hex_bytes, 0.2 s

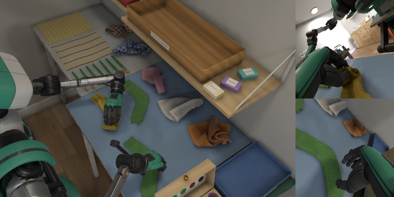R 15 1008 531, 0 100 0, 75 0 66, 42, tips 15 18 124, 21 75 125, 4 76 125, -13 76 122, -27 78 109. L -172 1051 792, -10 78 -62, 12 62 77, 0, tips 17 -45 122, 21 -60 126, 4 -57 125, -12 -53 122, -28 -55 109. Base. Camera 1092, 1 75 67, 100 -1 0

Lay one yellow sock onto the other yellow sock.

8008008008008008008E78008008008008008008008008008008008008008008007FD8638248EE80A7FAFFF800800800800800800800800800800800800800800800800800800
